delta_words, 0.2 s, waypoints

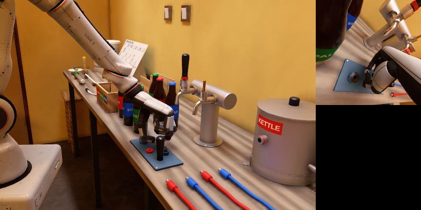R 6 442 910, 3 98 -21, 99 0 14, 3, tips 24 48 155, 25 83 157, 9 62 98, -14 57 88, -30 57 79. Base. Camera 467, 0 31 95, 100 -1 0

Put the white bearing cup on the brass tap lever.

R right 3 up 158 near 1 ccw 1 close 3t501503498i500496498m500501494r499502494l499502495 B499500500
